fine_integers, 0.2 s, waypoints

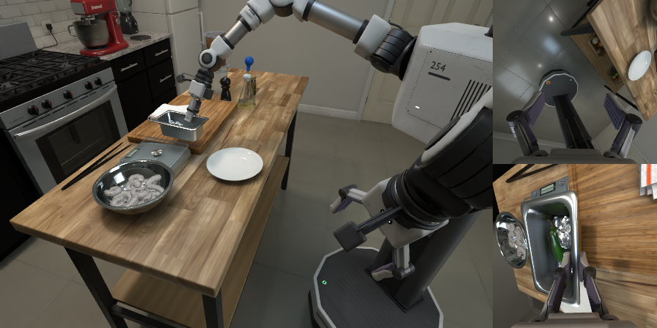R 621 -587 125, 48 14 -87, -65 -60 -46, 11. L 581 164 255, -1 -37 -93, 0 -93 37, 96. Camera 860 332 596, -37 -72 -59, -89 45 2
62143,-58662,12477,-24818,11663,-5444,1059,58080,16429,25523,27606,-11,-161,9599

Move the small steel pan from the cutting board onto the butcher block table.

59059,-44790,12477,-24798,11557,-5186,0,60292,7477,19523,23122,-119,-59,9600
